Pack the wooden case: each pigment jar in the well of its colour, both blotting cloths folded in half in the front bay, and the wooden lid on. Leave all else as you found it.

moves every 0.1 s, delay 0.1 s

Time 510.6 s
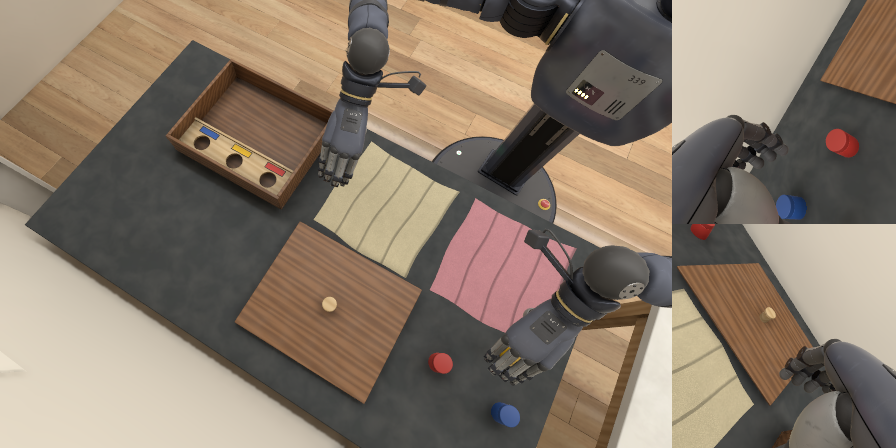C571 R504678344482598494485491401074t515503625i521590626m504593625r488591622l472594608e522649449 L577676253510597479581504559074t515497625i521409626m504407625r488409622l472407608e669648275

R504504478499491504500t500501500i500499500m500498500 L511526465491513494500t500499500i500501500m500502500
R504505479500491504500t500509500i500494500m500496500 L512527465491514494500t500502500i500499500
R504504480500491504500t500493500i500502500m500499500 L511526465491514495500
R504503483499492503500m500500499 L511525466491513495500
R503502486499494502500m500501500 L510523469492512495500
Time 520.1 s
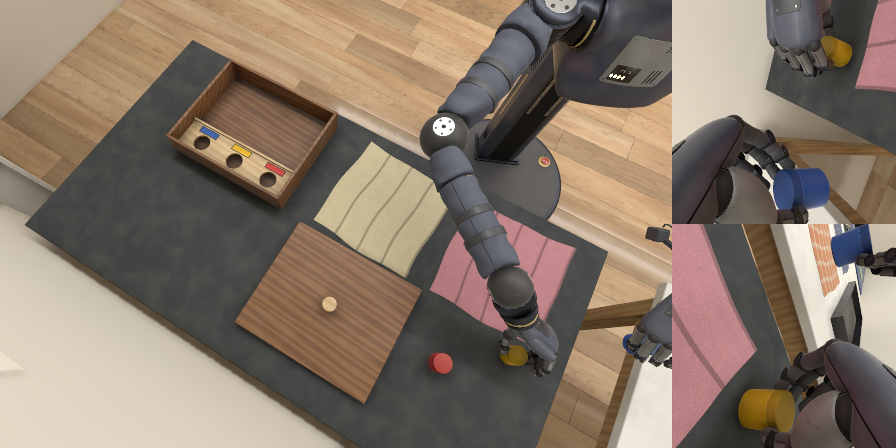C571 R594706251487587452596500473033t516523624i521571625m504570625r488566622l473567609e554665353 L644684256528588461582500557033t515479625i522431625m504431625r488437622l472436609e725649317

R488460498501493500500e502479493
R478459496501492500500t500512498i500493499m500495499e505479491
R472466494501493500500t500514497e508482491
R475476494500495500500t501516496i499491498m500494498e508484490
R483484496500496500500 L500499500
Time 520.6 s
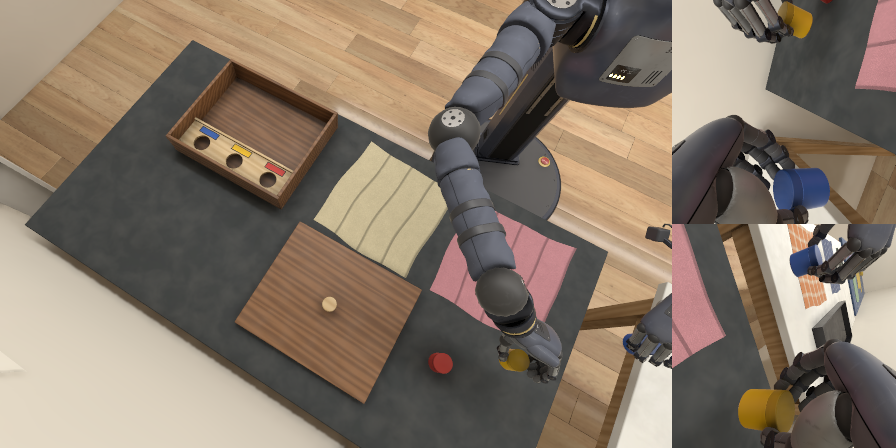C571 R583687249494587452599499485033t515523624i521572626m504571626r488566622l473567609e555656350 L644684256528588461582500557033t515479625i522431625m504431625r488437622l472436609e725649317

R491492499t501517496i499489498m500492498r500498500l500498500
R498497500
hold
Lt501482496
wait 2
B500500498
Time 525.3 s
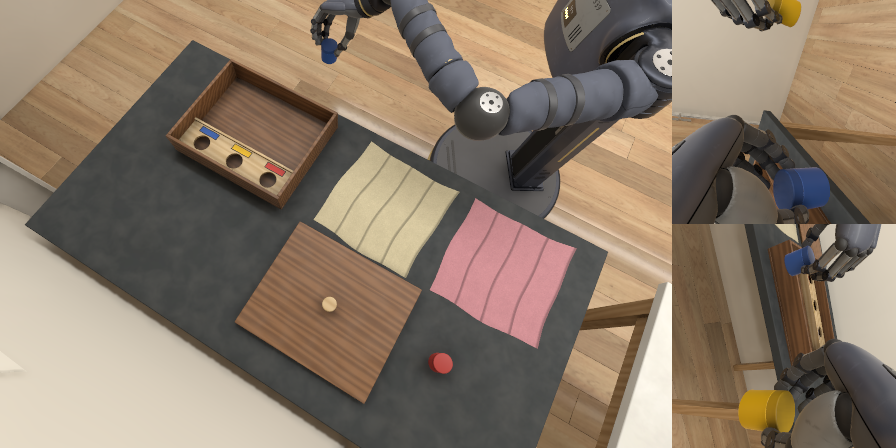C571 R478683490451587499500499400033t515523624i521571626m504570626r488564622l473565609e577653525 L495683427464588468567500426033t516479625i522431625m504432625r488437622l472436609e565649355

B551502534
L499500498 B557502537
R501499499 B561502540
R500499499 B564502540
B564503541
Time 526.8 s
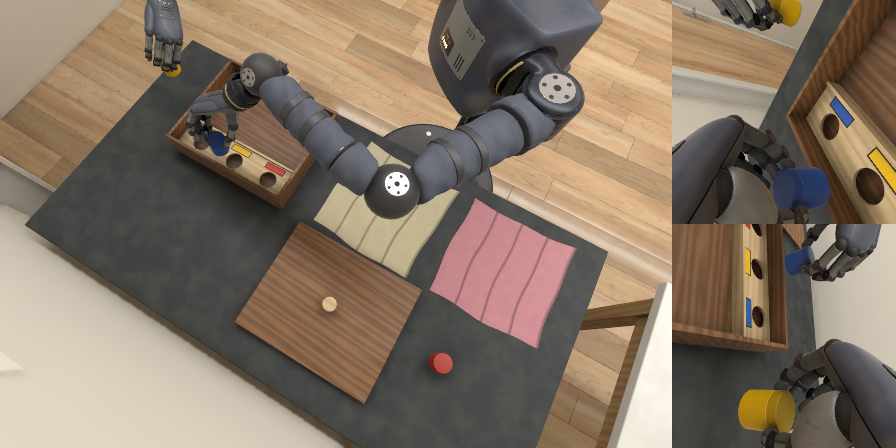C571 R399684419454587484531499405033t515523624i521571626m504570626r488564622l473565609e480653482 L434684365476588458587500450033t516479625i522431625m504432625r488437622l472436609e523649317

hold
Lt500482496i498510498
hold
hold
hold
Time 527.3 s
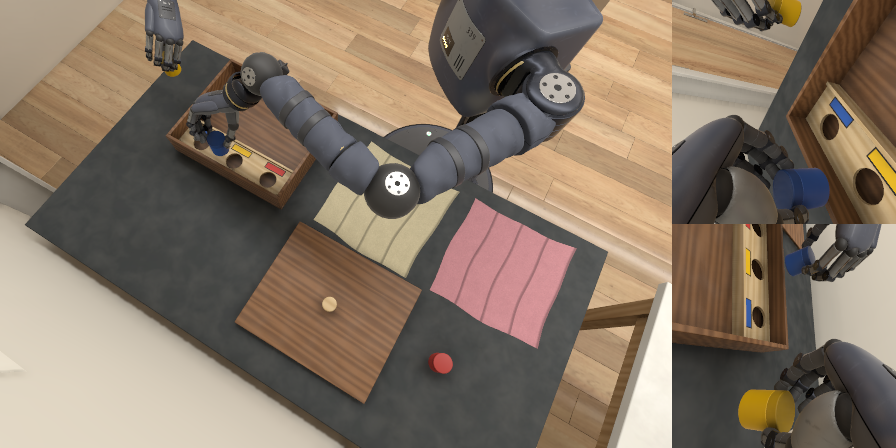C571 R399684419454587484532499405033t515523624i521571626m504570626r488564622l473565609e480653482 L434684365476588458587500450033t515479625i520431626m504432625r488437622l472436609e524649317

hold
R506500504500499500500 L495499504
R512499508 L489498509500501500500
R518499513500498500500 L481498516
R524500517500497500500 L474499520500501500500
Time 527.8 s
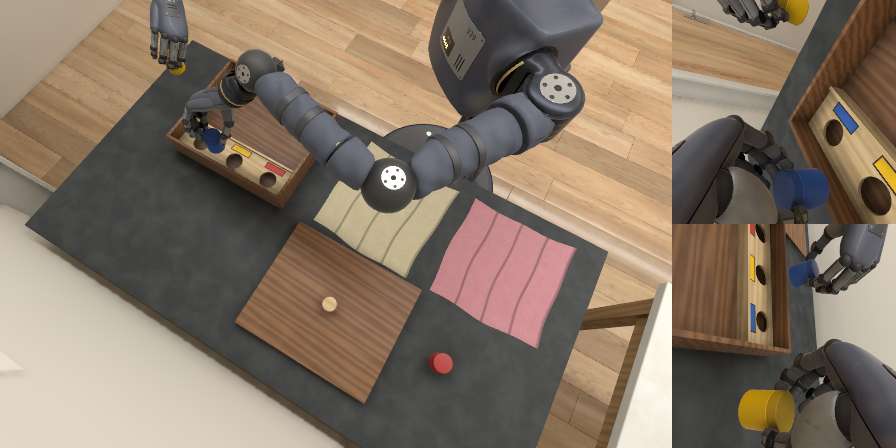C571 R403684421454587484533500406033t515523624i521571626m504570626r488564622l473565609e481654486 L431683367476588459586500450033t515479625i520431626m504432625r488437622l472436609e522649320

R527500519500497499500 L470505523500502500500
R529500519500496499500 L470512523500502500500
R528500518500496499500 L478522516501502500500
R525499517500497499500e513500526 L488529509501502501500
R520499513500497499500e512498521 L495526503
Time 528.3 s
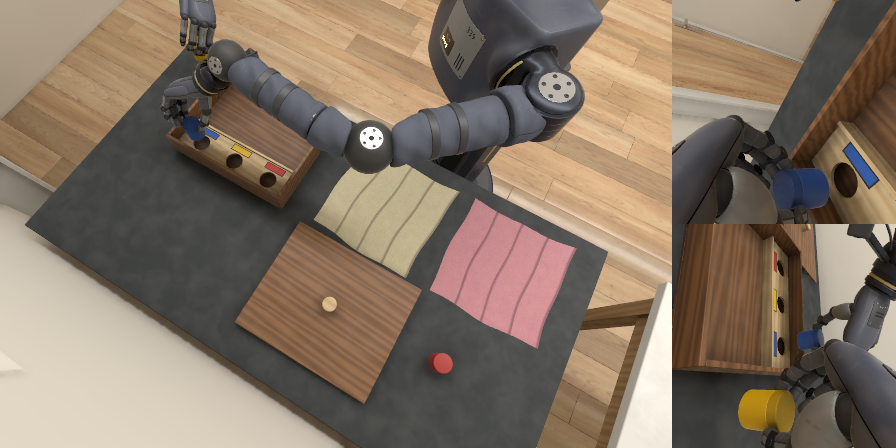C571 R418684431456587481539499408033t515523624i521571626m504570626r488564622l473565609e488657504 L417690378476588460585499447033t515479625i520431626m504432625r488437622l472436609e515651339

R515499509 L499518500t499482496i500510497m501507498
R508500505 L500508499
L501503499
hold
Rt501517496m501491497
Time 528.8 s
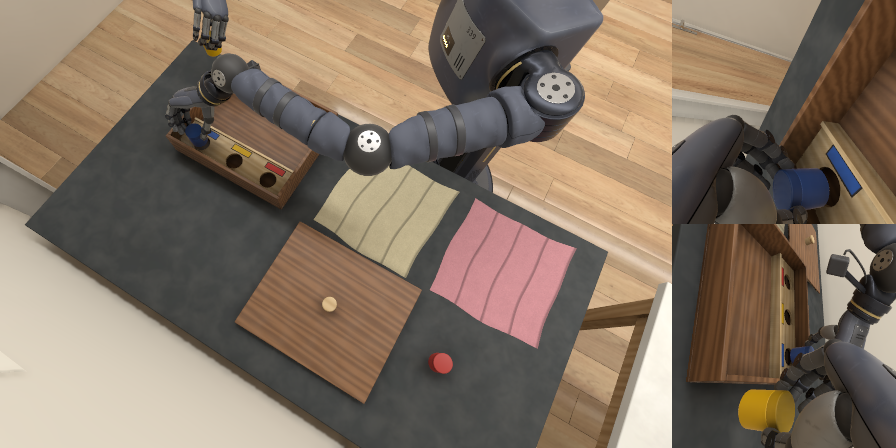C571 R423684434457588480541499409033t515523624i521571626m504570626r488564622l473565609e492657511 L416697378475588460584500446033t514479624i520431625m504431626r488437622l472436609e515655340

L500499500
hold
L500501501
L501505501
L501510501
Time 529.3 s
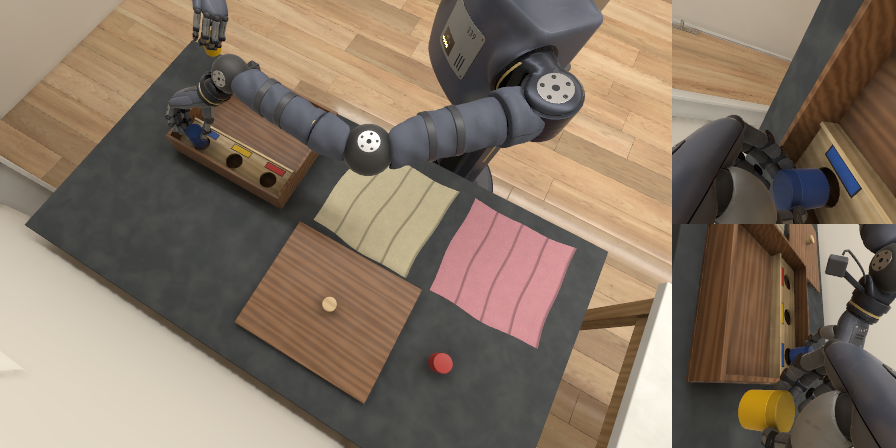C571 R423684434457588480541499409033t515523624i521571626m504570626r488564622l473565609e492657511 L416698378475588460584500446033t514479624i520431625m504431626r488437622l472436609e515656340

L501513501
L501514501
L500513500t502483496
L500509500
hold
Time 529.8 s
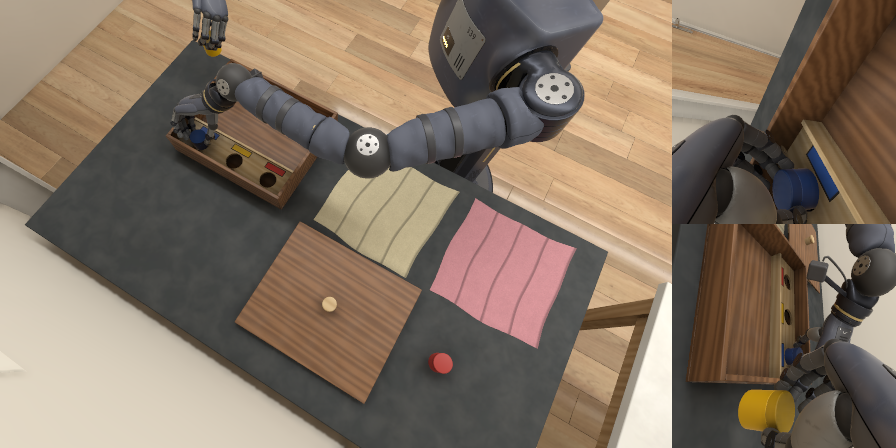C571 R423684434457588480541499409033t515523624i521571626m504570626r488564622l473565609e492657511 L416705379475588460584500446033t514479624i520431625m504431626r488437622l472436609e515659341

L501500500500501500500
hold
hold
Lt500491499i500505499m500504499
L500499500t500499500i500501500m500501500
L500498500t500501500i500498500m500498500r500498500l500498500
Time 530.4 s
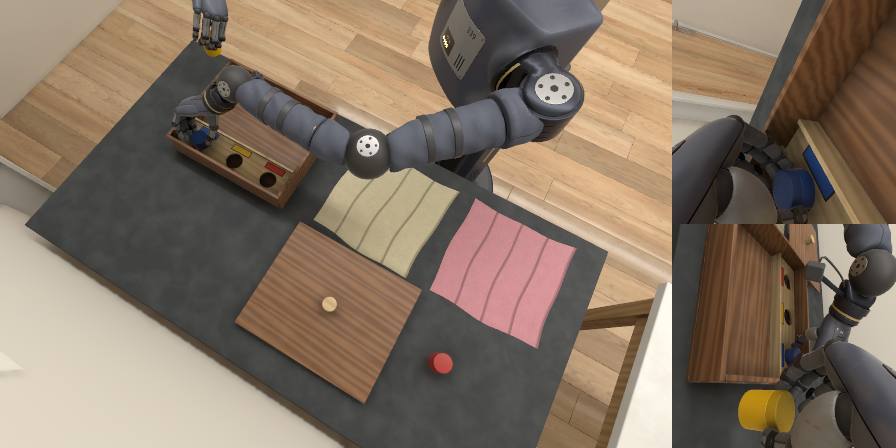C571 R423684434457588480541499409033t515523624i521571626m504570626r488564622l473565609e492657511 L416705379474588461584500446033t515479624i520431625m504431626r488437622l472436609e515660340

L500497500t500502500i500497500m500497500r500497500l500497500
L500491500t500503500i500496500m500496500r500495500l500495500
L500484500t500507500i500492500m500491500r500489500l500489500e498488499
L500476500t500514500i500485500m500484500r500482500l500478500
L501470500t500514500i500483500m500483500r500477500l499480499
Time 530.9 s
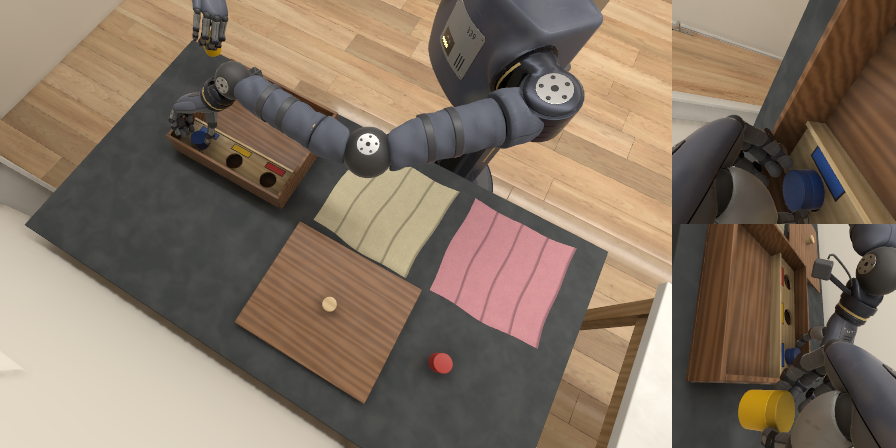C571 R423684434457588480541499409033t515523624i521571626m504570626r488564622l473565609e492657511 L416701379474588461584500446044t515484625i521426626m504426626r488431622l472429610e515657340

L501473500m500488499l501488498
L500481499l501495498
Rt502517496i500490498 L500490499
L500497500l500499500
hold
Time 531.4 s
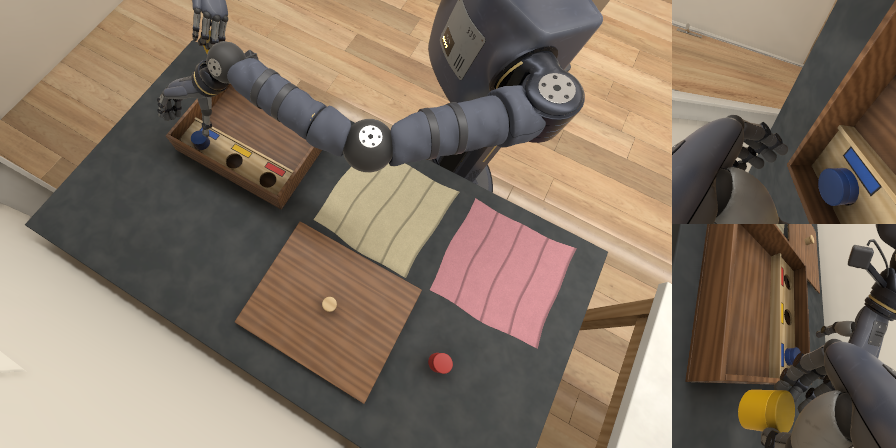C571 R423684434457588480541499409033t515523624i521571626m504570626r488564622l473565609e492657511 L416690379474588461584500446074t515498625i521409626m504408625r488409622l473408608e514651340

hold
Ll500499500 B500500501
B499500508
B497500521
R501499498 L501500499 B495500537
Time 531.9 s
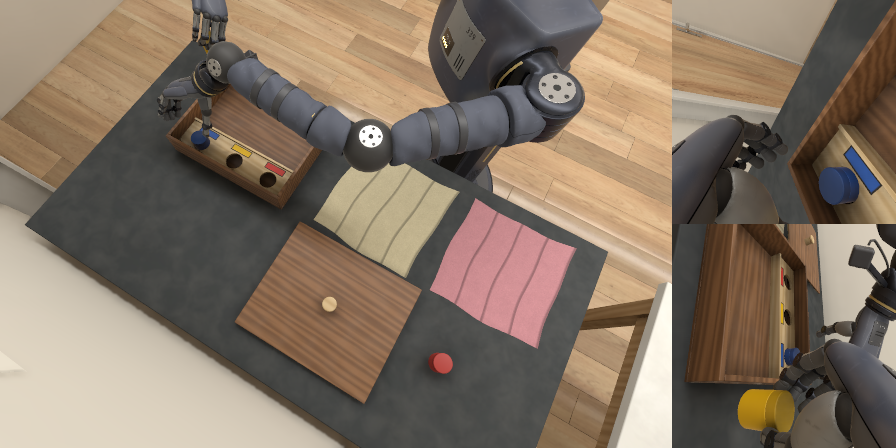C571 R423684433457588480541499409033t516523624i522571626m505570626r488564622l473565609e491657510 L416690378475588460584500446075t515498625i521409626m504408625r488409622l473408608e515651340

L502499497500499500500 B494500552
R501499497 B493500562
R500499498t501512498i499493499m500493497 B492499569
L500500500 B491499574
R501499500 L501499500 B490499575
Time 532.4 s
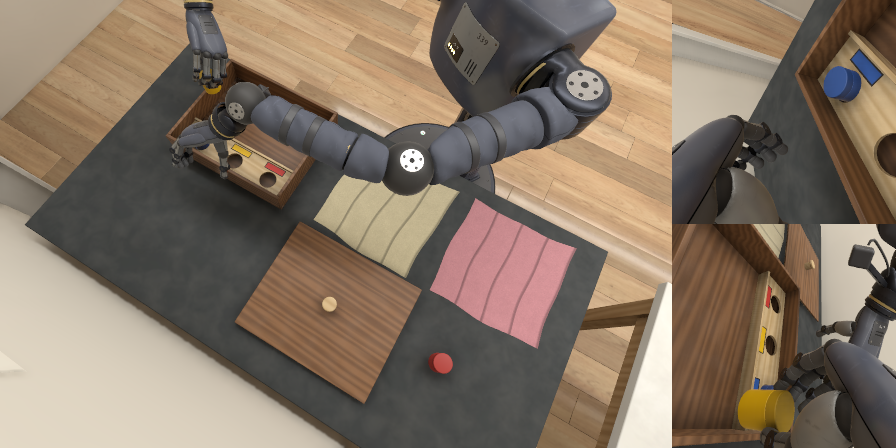C571 R426684402461588472557499418033t516522624i522571626m504570626r488564622l473565609e479657490 L430690346483588456593500464075t515498625i521409626m504408625r488409622l473408608e534651327

R501499499500499501500 B490500572
B492500567
R500500501500500500500 B493500558
B494500544
R499500502 L499500502 B495500529
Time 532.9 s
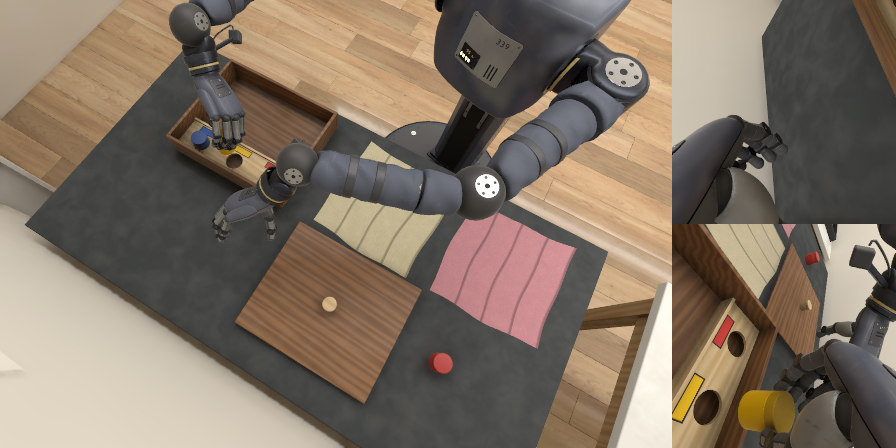C571 R439684362469588463576500436033t516521625i521571626m504569625r488564622l473565609e468657461 L457690309494588453599500488075t515498625i521409626m504408625r488409622l473408608e562651316

B497500514
R499499503 L498500502
R499500502
hold
Rt500514497
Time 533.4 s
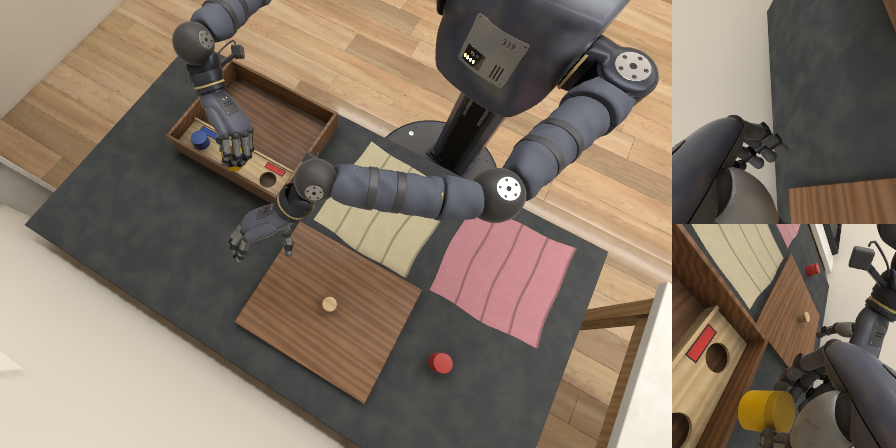C571 R443684354471588461580500440033t516521625i521571626m504569625r488564622l473565609e467657454 L464690302497588453600500493075t515498625i521409626m504408625r488409622l473408608e569651316

hold
hold
hold
hold
hold
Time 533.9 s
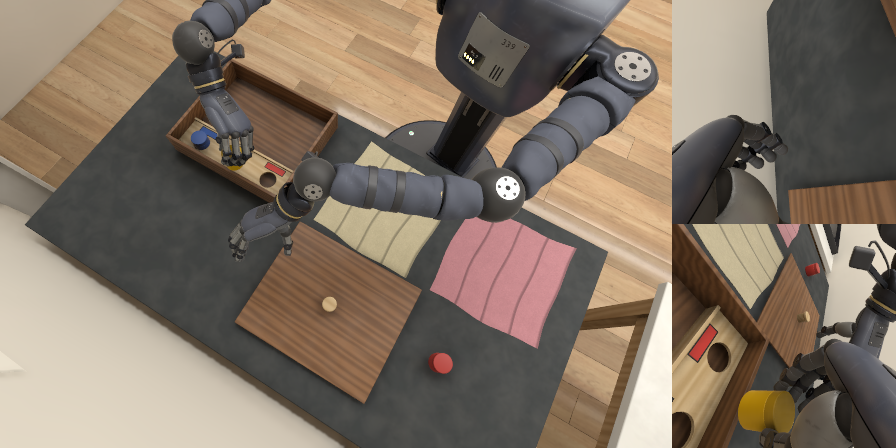C571 R443684355471588461580499440033t516521625i521571626m504569625r488564622l473565609e467657455 L464690303497588453600500493075t515498625i521409626m504408625r488409622l473408608e568651316

R500490500500499500500
R499484502500497500500
R493495511500496500500
R487512520501495499500
R486528522501494499500
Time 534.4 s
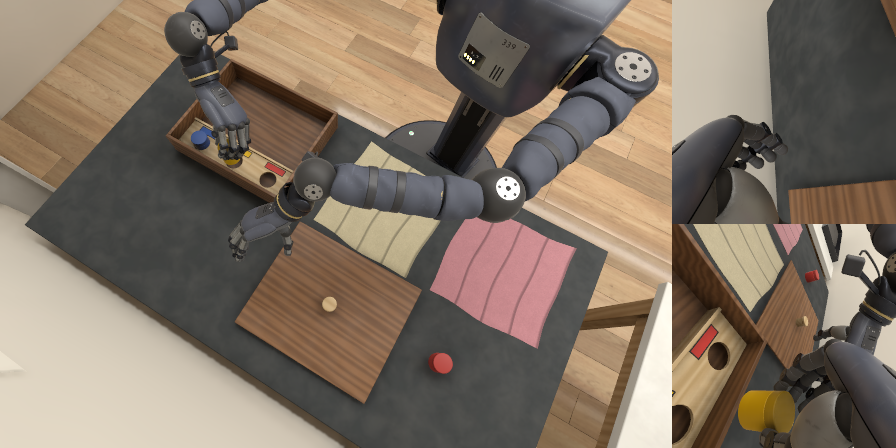C571 R441682358473588460583500443033t516521624i521571626m504569625r488564622l473565609e467656455 L464690303497588453600500493075t515498625i521409626m504408625r488409622l473408608e568651316

R488537519500494500500
R493533511500495500500
R498523504501496500500
R501512500
R501503499500500500500t499514497m500495499
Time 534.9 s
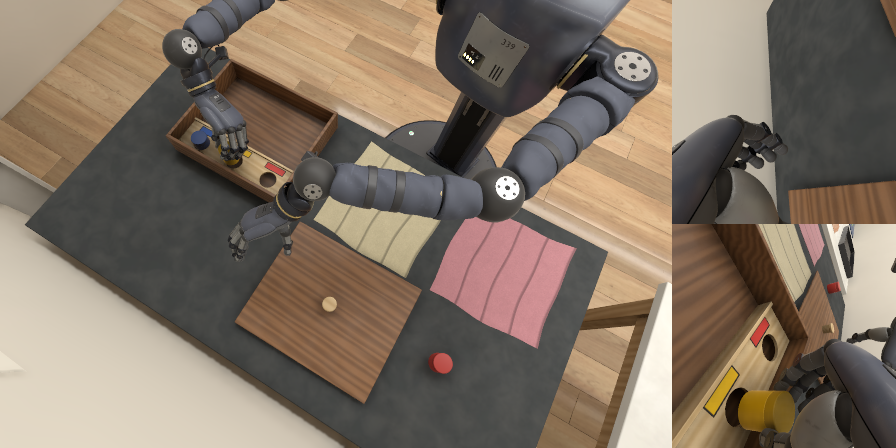C571 R437697365478588459587499452033t516521625i521571626m504569625r488564622l473565609e468662457 L463690303497588453600500493075t515498625i521409626m504408625r488409622l473408608e568651316

hold
hold
R501504501
R501508501e500500502
R500512501e501501503
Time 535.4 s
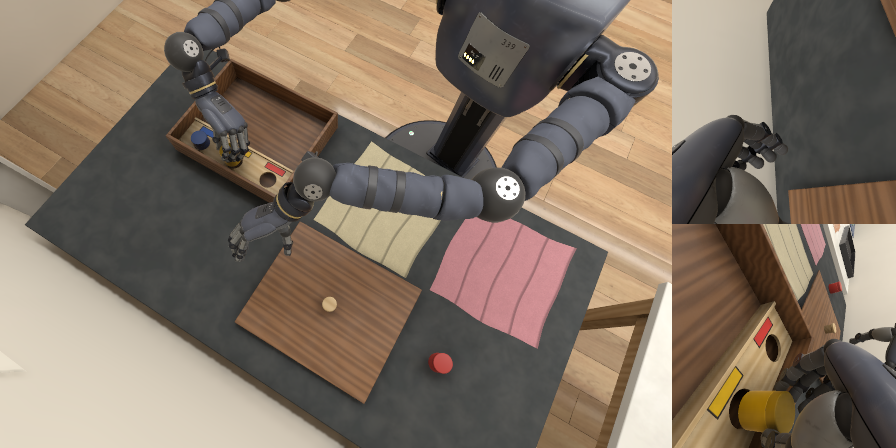C571 R437699365478588459587499451033t514522624i521571626m504570626r488564622l473565609e468663457 L464690303497588453600500493075t515498625i521409626m504408625r488409622l473408608e568651316

R500514500
R501515500
R500512500
R500506500
hold
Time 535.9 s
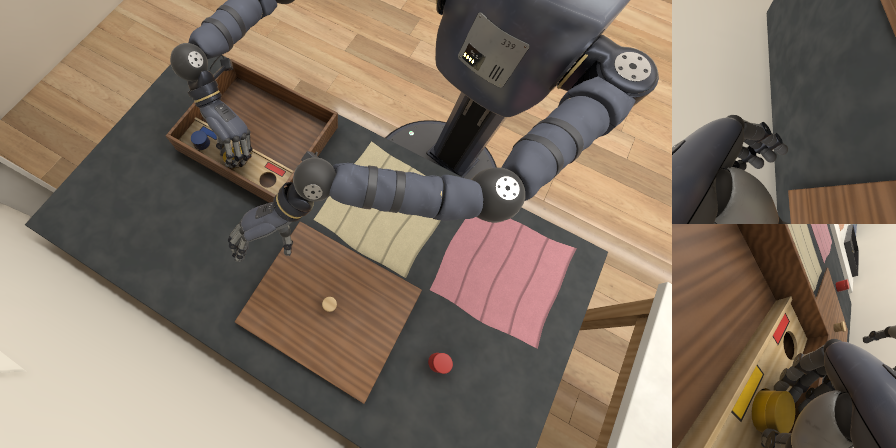C571 R437706365478588459587499451033t514522624i521571626m504570626r488564622l473565609e469665458 L464690303497588453600500493075t515498625i521409626m504408625r488409622l473408608e568651316

R501500500t502513497m500494498
hold
Rt501510498i500495499m500495498
Rt500503500i500498500m500498500
R500499500t500499500i500501500m500501500r500501500l500501500
R500498500t500498500i500502500m500502500r500503500l500503500
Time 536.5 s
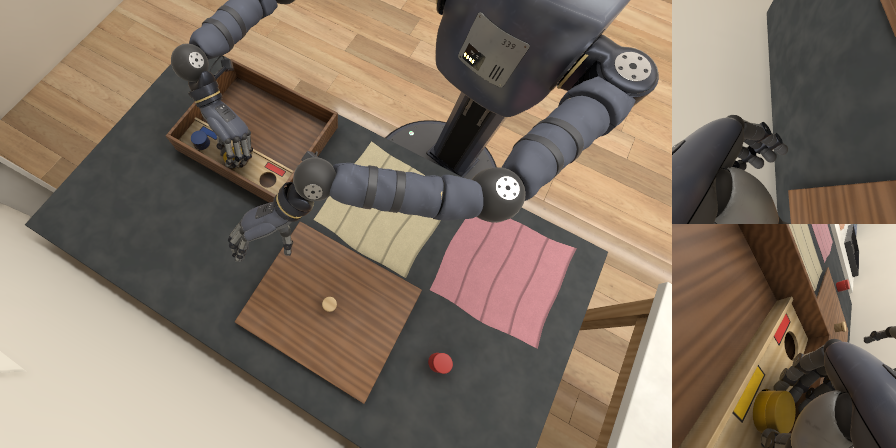C571 R437706365478588459587499451034t514521624i521571626m504570625r488564622l473565609e469665458 L464690303497588453600500493075t515498625i521409626m504408625r488409622l473408608e568651316

R500497500t500497500i500504500m500504500r500504500l500504500
R500492500500501500500t500496500i500504500m500505500r500505500l500505500
R501486500499503500500t500490500i500511500m500511500r500515500l500516500
R503477497499505501500t500483500i500517499m500518500r500522500l500523499
R505470492499506501500t501484500i500517499m501518500r500519501l500522497
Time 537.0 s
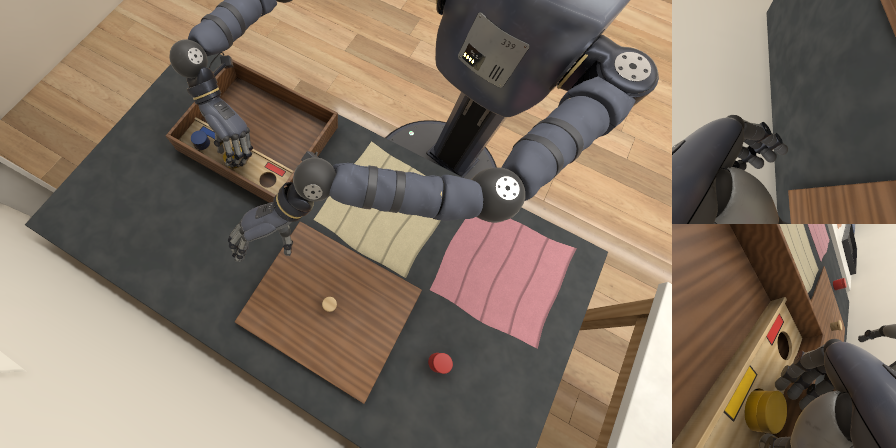C571 R437702365477588459586499449047t514515625i521577626m503577626r488572622l472573610e469664459 L464690303497588453600500493075t515498625i521409626m504408625r488409622l473408608e568651316

R509472484499507501500r500515499
R513479478499507501500r500508499
R511487479499506500500e498494492
R508494485499504500500e499496495
R504497492e500498498
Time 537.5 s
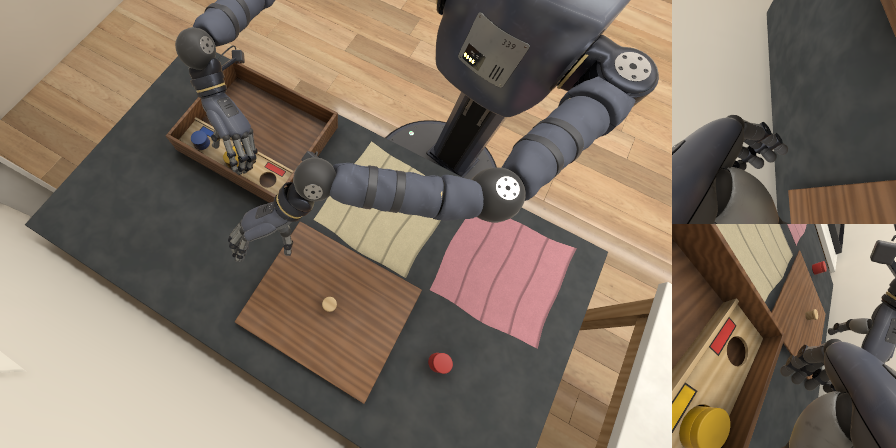C571 R442690356471587461579499439080t515499624i521594625m504595626r487595621l472595607e468660457 L464690303497588453600500493075t515498625i521409626m504408625r488409622l473408608e568651316

hold
hold
hold
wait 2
B500500505
B501500515
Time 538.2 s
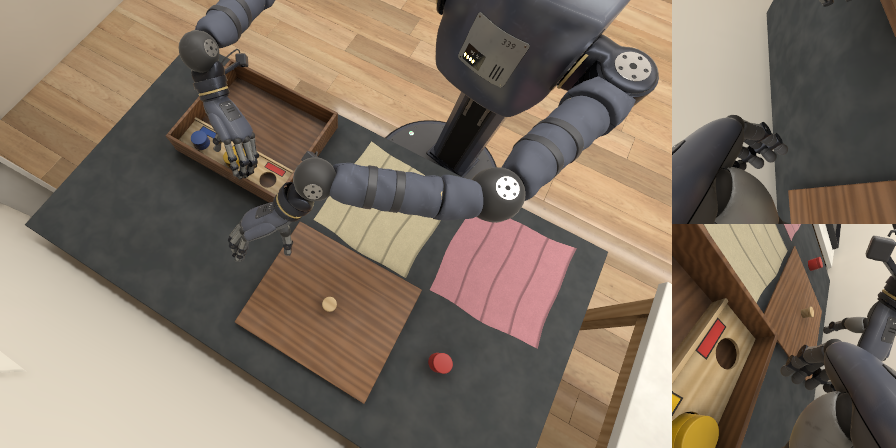C571 R443689354470587460579499438080t515499624i521594625m504595626r487595621l472595607e468659456 L464690303497588453600500493075t515498625i521409626m504408625r488409622l473408608e568651316

B502500526
R502500498 L501500498 B502500536
R502500498 L502500498 B503500545
R501499499 B504500553
L501500499 B504500560
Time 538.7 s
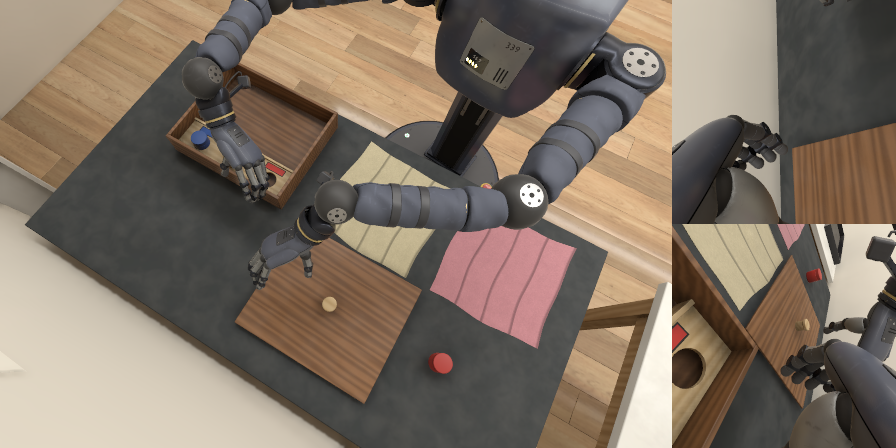C571 R450689337475587457585499447080t515499624i521594625m504595626r487595621l472595607e464660440 L477690287502588453600500504075t515498625i521409626m504408625r488409622l473408608e580651312

R501500499 B504500566
L501500499 B504500572
B505500575
R501499499 B505500577
L501500500 B505501578
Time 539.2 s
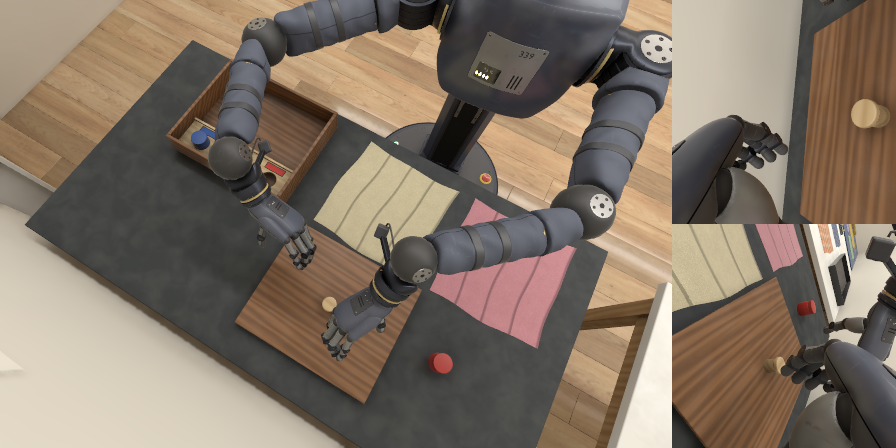C571 R476689298486587452596499471080t515499624i521594625m504595626r487595621l472595607e463659402 L515690257514588455595500530075t515498625i521409626m504408625r488409622l473408608e608651308

B504501578
B504501576
B505501572
B505501567
L499500500 B504501560
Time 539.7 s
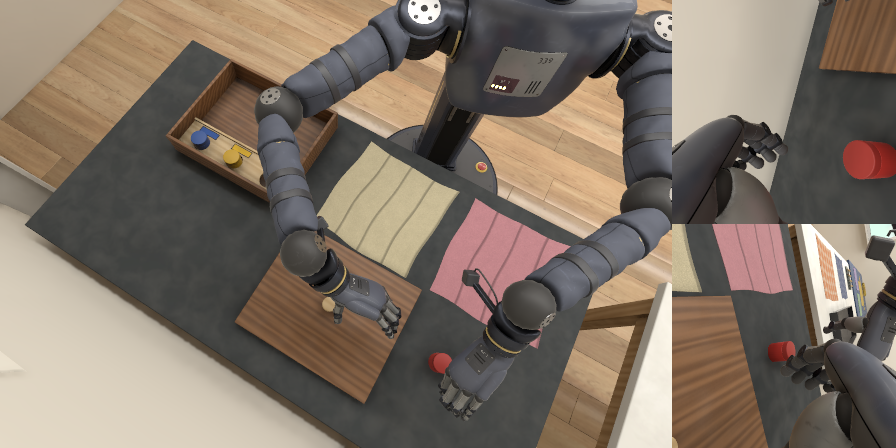C571 R517689264501587450600499500080t515499624i521594625m504595626r487595621l472595607e473659360 L565690237527588461583500556075t515498625i521409626m504408625r488409622l473408608e639651312

R499500501 B503501553
B502501546
L499499501 B502501537
R499500501 B501501527
L499500500 B501500517
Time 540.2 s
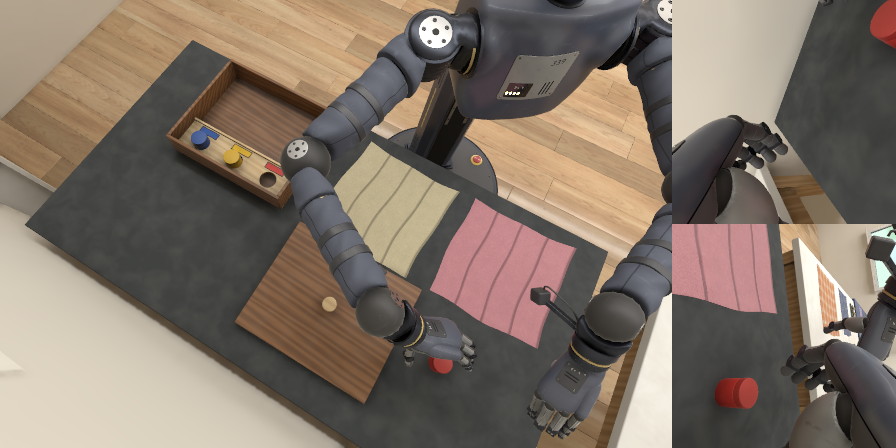C571 R548689250510587451598499519080t515499624i521594625m504595626r487595621l472595607e486659334 L601690232534588467570500571075t515498625i521409626m504408625r488409622l473408608e659651320

R497500501 L497499501
hold
L499500500
hold
L501500500
